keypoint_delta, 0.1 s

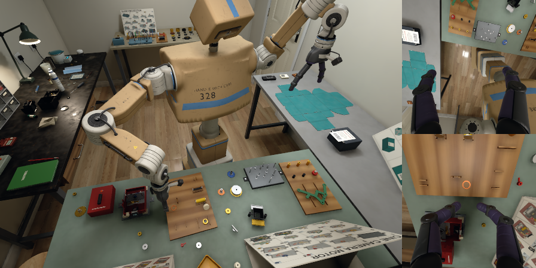R -157 786 366, 1 100 0, 25 0 -97, 30, tips 0 -24 146, 0 23 147. L 423 410 689, 0 100 0, -92 0 -40, 126, tips 0 75 146, 0 -74 147. Base. Camera 888, -1 71 70, 100 1 0

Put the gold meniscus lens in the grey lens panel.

R562501483499500498501499498i500500500 L500500500 B500500500
